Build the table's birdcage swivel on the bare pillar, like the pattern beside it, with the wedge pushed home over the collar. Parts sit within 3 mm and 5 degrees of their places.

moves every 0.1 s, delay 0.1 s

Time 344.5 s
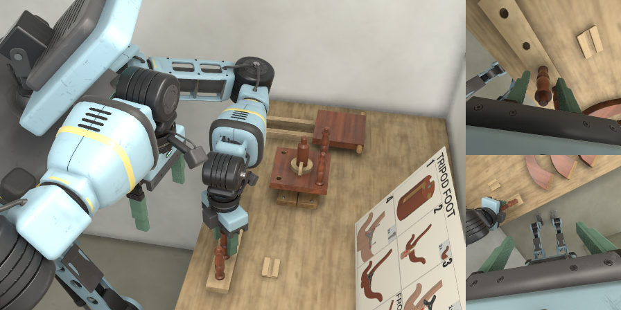C540 R465666417501600500460500409110e429627350 L490740457500600499556499417046e505683534

L500500500500500500460
hold
hold
hold
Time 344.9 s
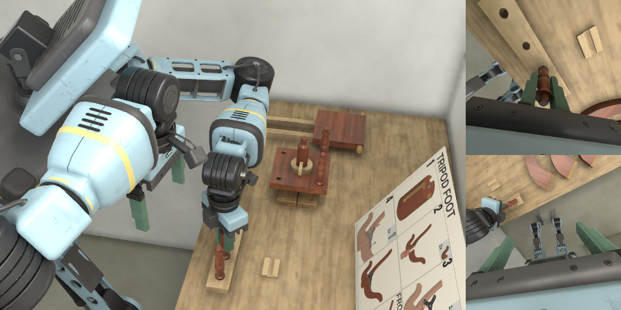C540 R465666417501600500460500409110e429627350 L490740457500600499556499417020e505683534

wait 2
L500496500
L500491501
L502484505
L506479511
L512476522
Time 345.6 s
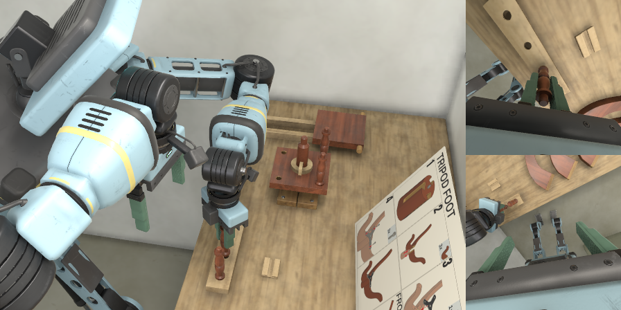C540 R465666417501600500460500409110e429627350 L490736458500600499556499417020e505681535

L517477533
L521480540500499500500
L522484543501499500500e481486543
L523485544501497500500
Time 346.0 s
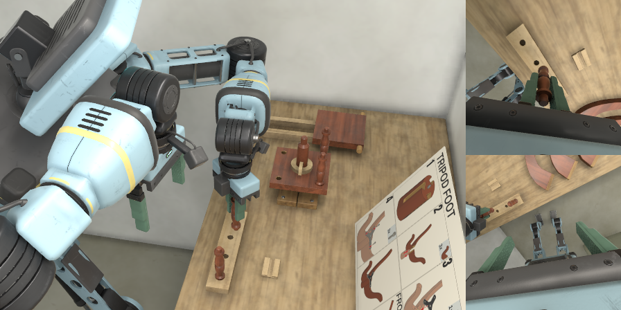C540 R465666417501600500460501409110e429627350 L497726471500600499556499417020e500675549

L523487543501495500500
L523489544500494500500
L523489544500494500500
L524490544500494500500
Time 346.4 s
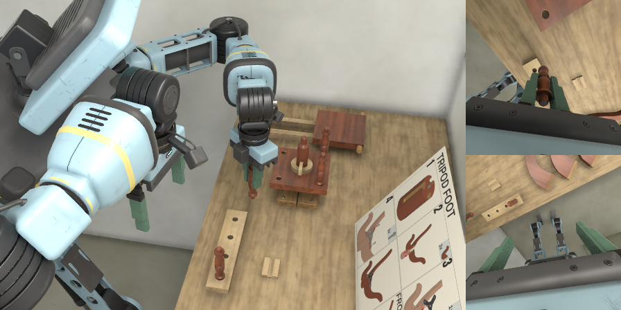C540 R465667417501600500460501409110e429626350 L507720491500600499562499421020e490671566

L524490544501494500500
L523492545501494500500
L523494545500493500500
L523497545500493500500
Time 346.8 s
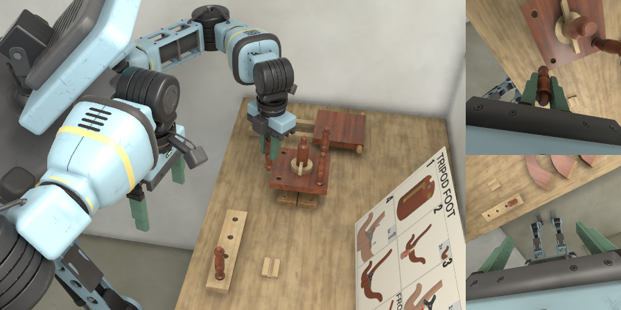C540 R465666417501600500460501409110e429626350 L517716510500600499568499427020e479669577

L523500542501494500500
L518503533501495499500
L511506521500497499500
L505505510
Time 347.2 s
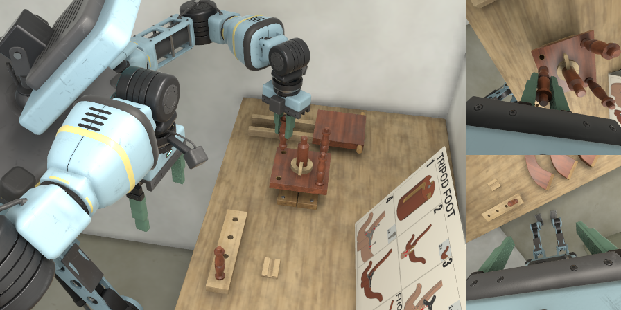C540 R465666417501600500460500409110e429626350 L526716528500600499575499434020e472668583

hold
L500500500
hold
L500501500
L499506500
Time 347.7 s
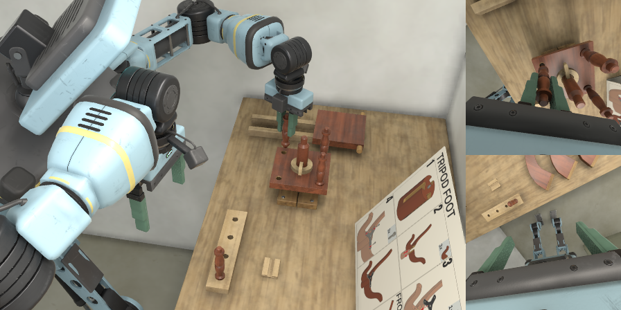C540 R465666417501600500460500409110e429626350 L527717531501600499576499435020e471668584

L499512501501500501500
L499514501
L499513500
L499510500
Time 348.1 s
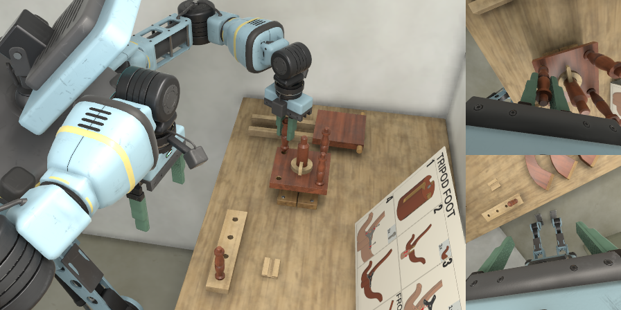C540 R465666417501600500460500409110e429626350 L527721531500600500576500435020e471669583

L499507500
L500504500
hold
hold
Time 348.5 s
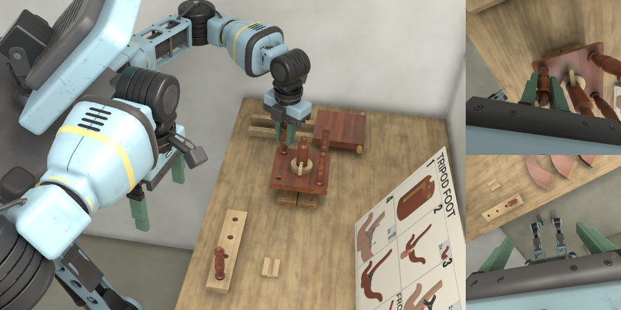C540 R465666417501600500460500409110e429626350 L527725531500600500576500434020e471669584

L500500500500500500526
hold
hold
hold
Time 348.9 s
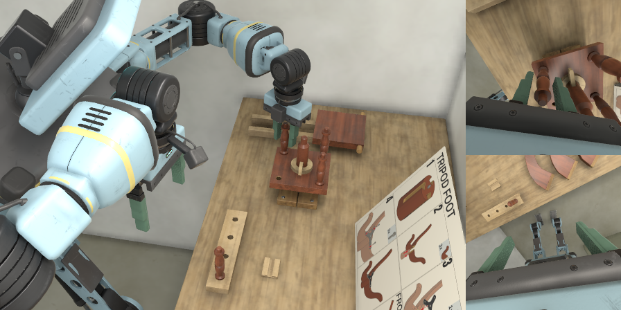C540 R465666417501600500460500409110e429626350 L527725531500600500576500435036e471669584

hold
hold
L500494500
L500487500
L500479500
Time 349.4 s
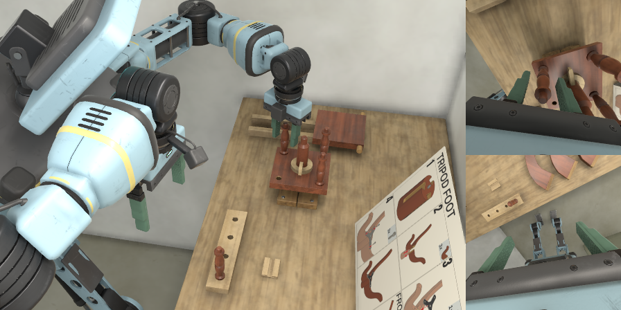C540 R465666417501600500460500409110e429626350 L527724531500600500576500434046e471669584

L500475499
L498473495500501500500
L495475489500503500500
L489482475500507500500
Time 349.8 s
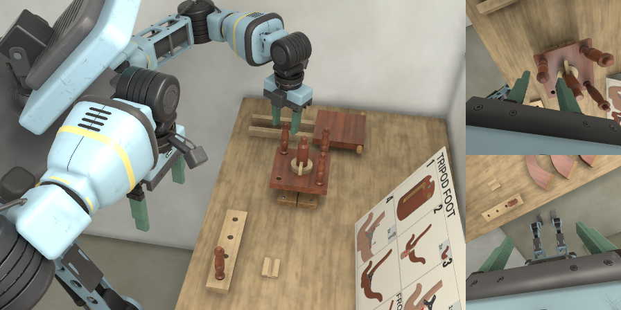C540 R465666417501600500460500409110e429626350 L526712530500600500575500434046e471668583

L482489462500510500500e517497488
L479496455500511500500e520496484
L478500454500512500500
L478503453500512501500
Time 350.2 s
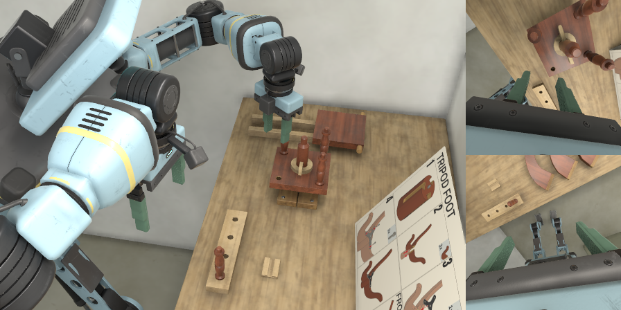C540 R465666417501600500460500409110e429627350 L519708513500600500564500423046e478667579

L478504453500512501500
L478505453500512500500
L478506453499512500500
L478506454499512500500e525500464
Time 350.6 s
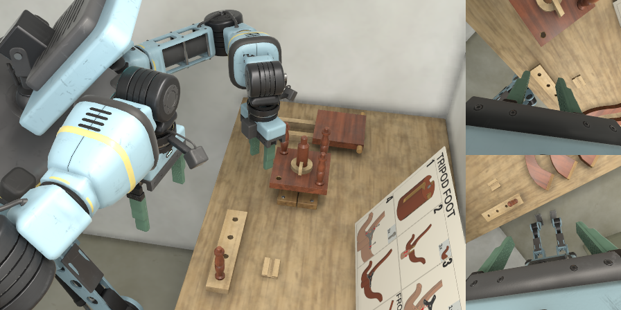C540 R465666417501600500460500409110e429626350 L509710492500600501549501413046e489668567

L478507454500511500500e525500460
L479508454500509500500e523502459
L478509454499507501500e520504455
L478510454e518505453
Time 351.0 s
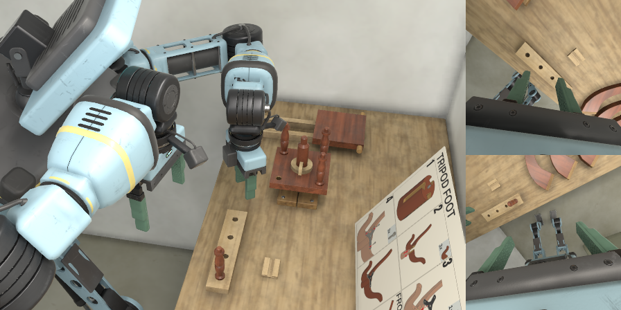C540 R465666417501600500460500409110e429626350 L500713472500600501535501406046e500669550

L479512454500501500500e516506451
L479513455e512507450
L480514457e508507453
L484516467
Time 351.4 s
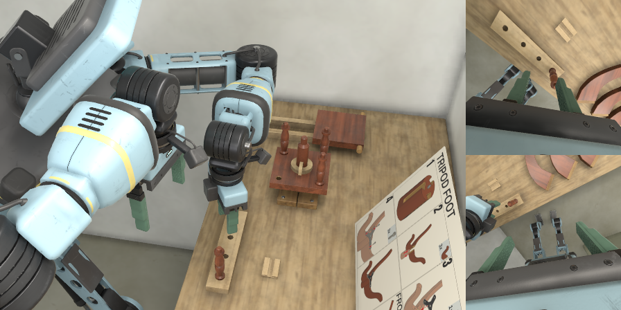C540 R465666417501600500460500409110e429626350 L491718452500600501533501406046e507671529

L490514479
L495508490
hold
L500500500
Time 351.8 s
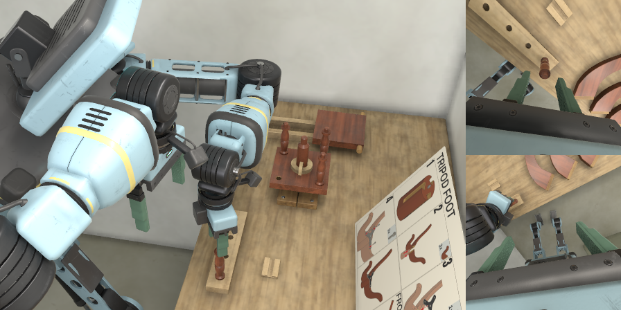C540 R465666417501600500460500409110e429627350 L487723444500600501533501406046e508674517

hold
L501501500
L501504499499500500500
L502509499
L501518499
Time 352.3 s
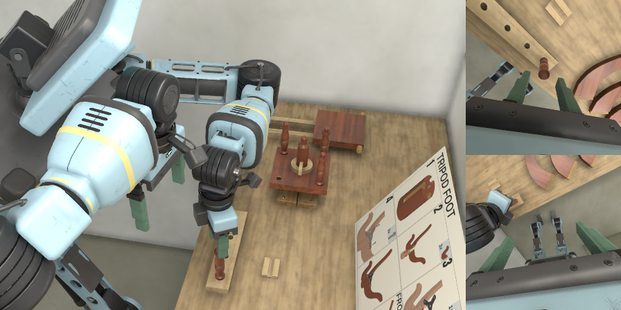C540 R465666417501600500460500409110e429627350 L487724443500600500533500406046e508675518

L501525499
L500527500
L500526500
L500520500
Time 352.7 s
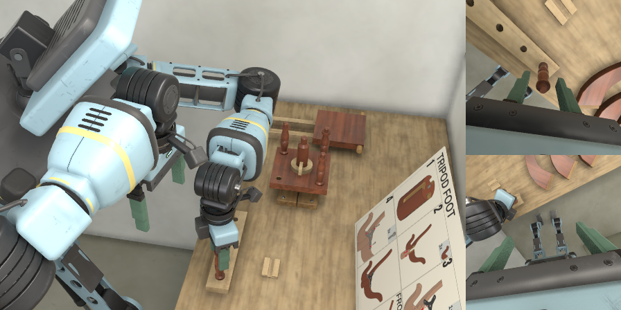C540 R465666417501600500460500409110e429627350 L487735443500600500533500406046e507680518

L500512500
L500506500
hold
hold
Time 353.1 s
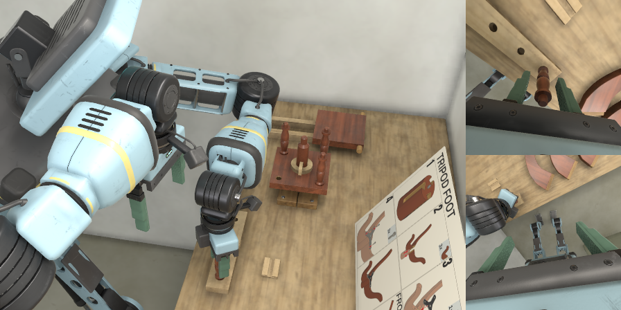C540 R465666417501600500460500409110e429627350 L487740443500600500533500406046e507684518

L500499500499500500460
L500499500500500500460
L500500500500500500460
L500500500500500500469
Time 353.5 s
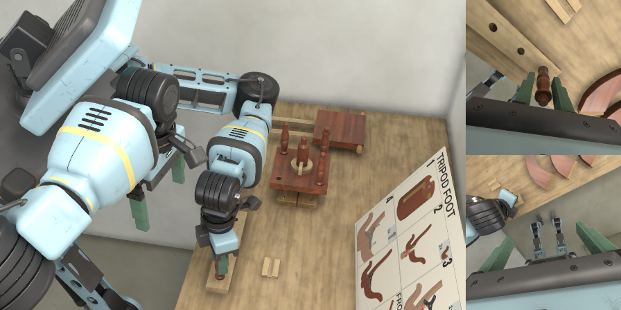C540 R465666417501600500460500409110e429627350 L487740443500600500533500406023e507684518

hold
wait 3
L500496500
L500491501
L503483504500498500500e501488503
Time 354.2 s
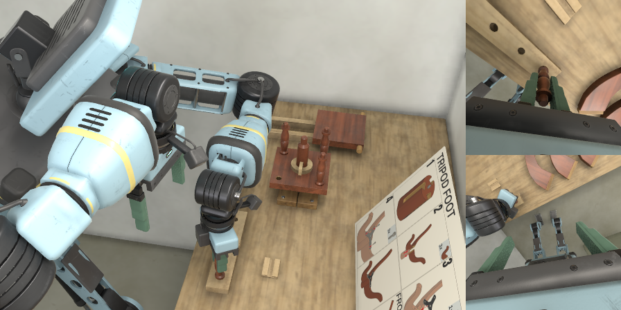C540 R465666417501600500460500409110e429627350 L487739443500600499533500406021e507683518

L506478510500496500500e501485510
L513476522500494500500e500484525
L519476534500492500500
L523478540500490500500
